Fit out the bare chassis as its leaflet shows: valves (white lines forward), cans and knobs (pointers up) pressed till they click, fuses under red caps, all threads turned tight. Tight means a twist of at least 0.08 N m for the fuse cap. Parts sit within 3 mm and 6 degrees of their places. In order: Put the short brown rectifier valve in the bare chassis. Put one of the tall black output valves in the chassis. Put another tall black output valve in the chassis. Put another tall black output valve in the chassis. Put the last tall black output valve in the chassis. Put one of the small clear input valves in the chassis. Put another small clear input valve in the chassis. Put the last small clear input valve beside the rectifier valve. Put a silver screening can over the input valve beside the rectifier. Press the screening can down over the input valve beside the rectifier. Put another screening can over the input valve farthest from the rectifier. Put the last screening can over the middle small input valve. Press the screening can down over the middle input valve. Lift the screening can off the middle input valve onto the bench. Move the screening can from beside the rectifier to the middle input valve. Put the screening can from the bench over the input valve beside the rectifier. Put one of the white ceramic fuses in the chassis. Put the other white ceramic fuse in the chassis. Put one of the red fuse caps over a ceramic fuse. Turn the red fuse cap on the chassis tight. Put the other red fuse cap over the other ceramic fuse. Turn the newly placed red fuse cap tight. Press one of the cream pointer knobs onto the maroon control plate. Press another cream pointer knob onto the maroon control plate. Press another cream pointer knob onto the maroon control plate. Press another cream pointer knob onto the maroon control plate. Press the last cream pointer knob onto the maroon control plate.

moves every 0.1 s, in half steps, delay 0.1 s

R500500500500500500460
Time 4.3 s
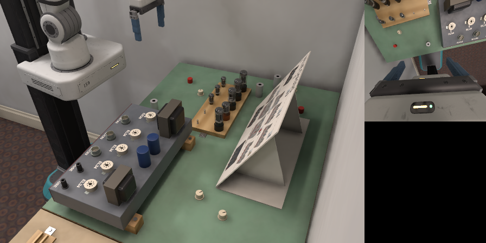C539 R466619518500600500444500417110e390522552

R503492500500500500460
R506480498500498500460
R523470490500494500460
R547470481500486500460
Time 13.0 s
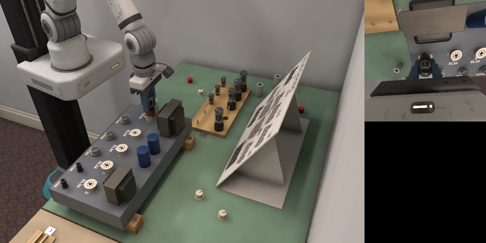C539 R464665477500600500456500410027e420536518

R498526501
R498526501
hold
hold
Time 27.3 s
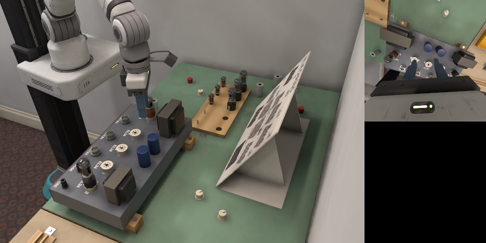C539 R470641446500600500505500400044e418540509

R581514583500466500500
R581514583502466499500
R581516583502466499500
R581514583500466500500
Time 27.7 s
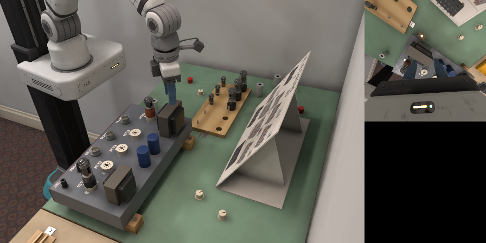C539 R488644463500600500530500405044e426540516

R581514583500466500500
R581514583502468499500
R580516581502468499500
R581514583500468500500
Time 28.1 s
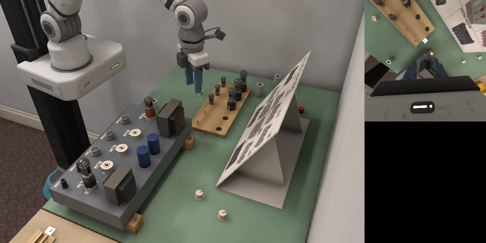C539 R505647481500600500552500414044e436543522

R581516583500470500500
R580518581502472499500
R579522580502474499500
R579530580502478499500
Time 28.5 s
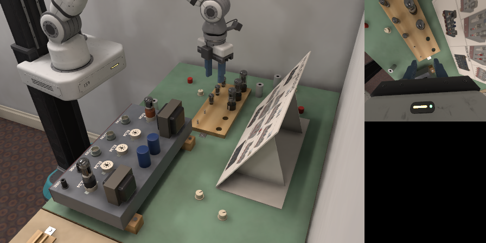C539 R521651498500600500569501427044e446549528

R575540575500482500500
R555550555499488498500
R534556537
R514544517
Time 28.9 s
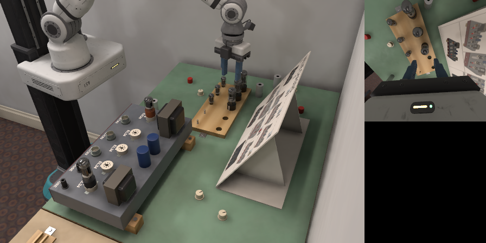C539 R534661510500600500575500434044e456558533

R505530506
hold
R500504500
hold
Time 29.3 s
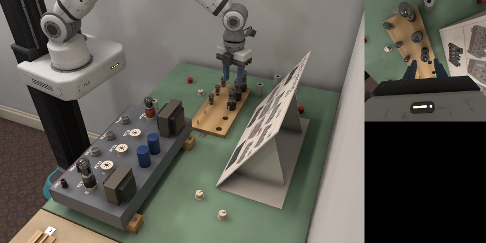C539 R535665511500600500575500434044e458559533

R499500498
hold
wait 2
R498516501
R498534501500498500500
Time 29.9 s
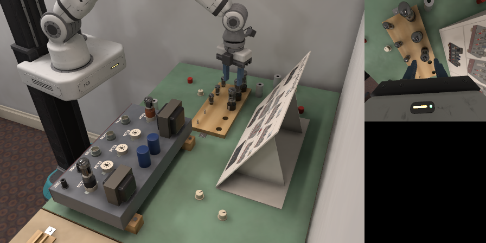C539 R534665511500600500575500434044e458560532

R498556501
R500568500
R497576500
R500570500
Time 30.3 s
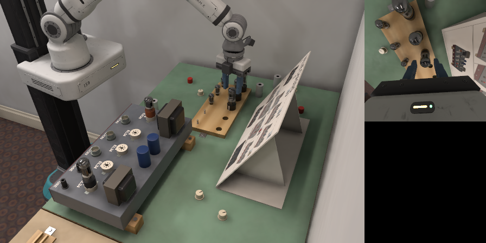C539 R534677511500600500575500434044e462566531

R500552500
R500532500
R498514501
hold
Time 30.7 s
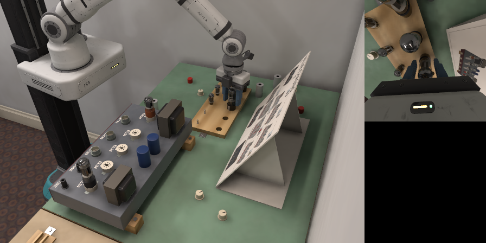C539 R534687511500600500575500434044e465571530

hold
R500498500500500500460
R500498500500500500460
R500500500500500500460
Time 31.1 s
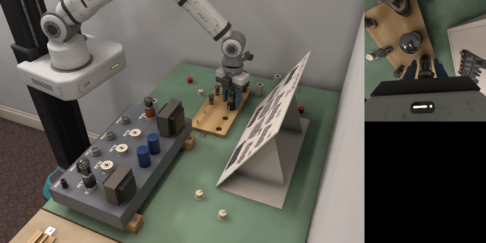C539 R534687511500600500575500434035e465571530

R499500498500500500465
hold
hold
hold
hold
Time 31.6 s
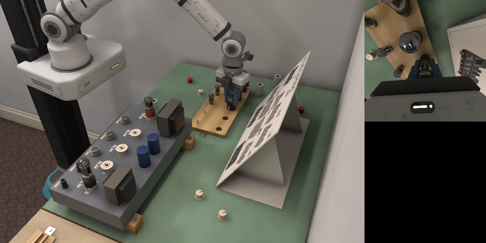C539 R534687511500600500575500434027e465571530

R500486500
R499466498
R492436494500502500500
R483416486500506500500
R469406474500514500500
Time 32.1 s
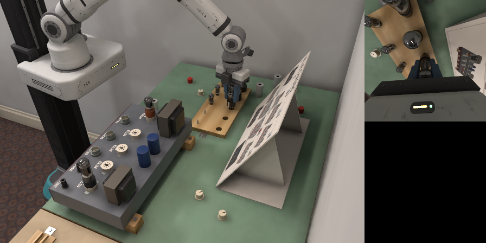C539 R533678510500600500575500434027e460563531

R455408462501522502500
R444414453501526502500
R439420447500528500500
R435426442500528500500
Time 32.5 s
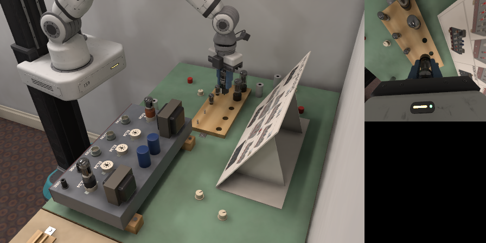C539 R523660502500600500563500423027e448551528

R431430441500530500500
R430436439500530503500
R427442436500532503500
R427448433500532500500
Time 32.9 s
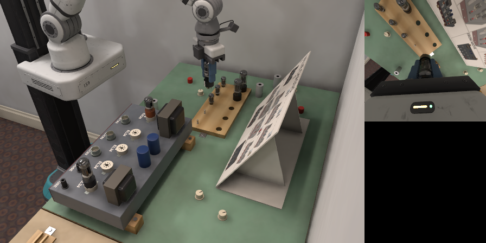C539 R509646489500600500545500411027e435542526

R423452432500534500500
R422456430498534501500
R420462429498534501500
R421468426500534500500
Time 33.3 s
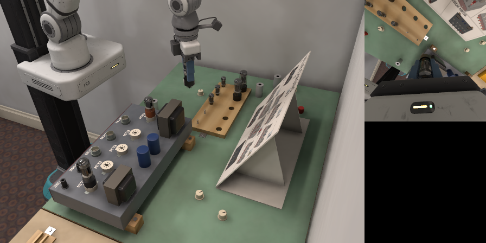C539 R493636475500600500522500402027e424536523

R419472424500534500500
R418478426500532503500
R418484426500532503500
R418492423500532500500
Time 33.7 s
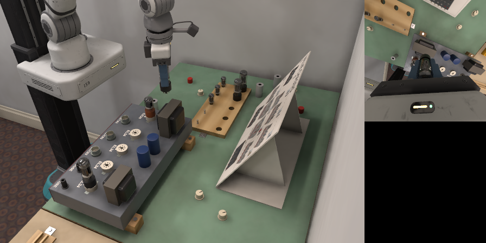C539 R476631459500600500497500400027e416535518

R418500423500532500500
R418508423498530501500
R421516423498528501500
R422524424498526501500
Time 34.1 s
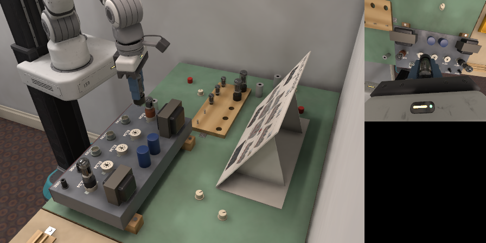C539 R459631443500600500475500403027e410536511

R424534426500524500500
R429548429500522500500
R437560436498516501500
R454566455498508501500
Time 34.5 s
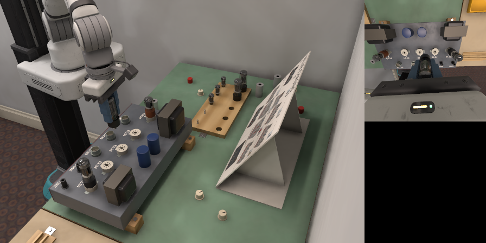C539 R443640427500600501459501409027e407541500

R472562474
R488546489
R496530495
R500512500
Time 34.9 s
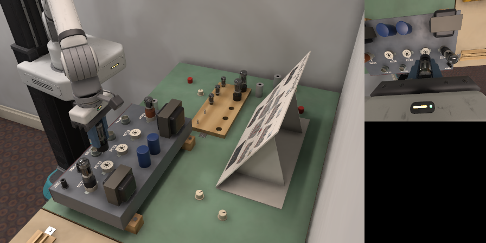C539 R438651422500600500457500410027e407545495

hold
hold
hold
hold
R500516500
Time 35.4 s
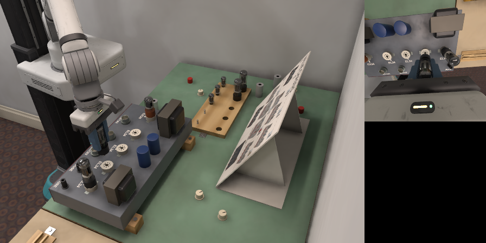C539 R438652422500600500457500410027e407546495

R498534501
R498544501
R500538500
R500530500
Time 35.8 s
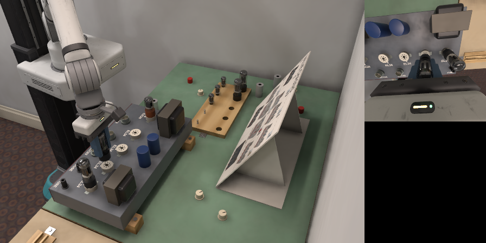C539 R438660422500600500457500410027e408548492

R500520500
R500516500
R498516501
R500518500
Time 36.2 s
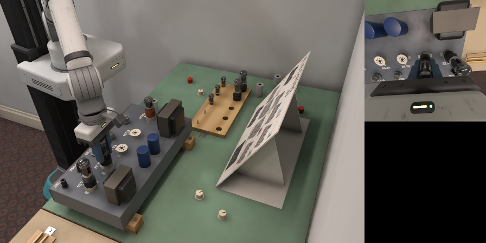C539 R438664422500600500457500410027e409550490

R500518500
R500520500
R500524500
R500528500
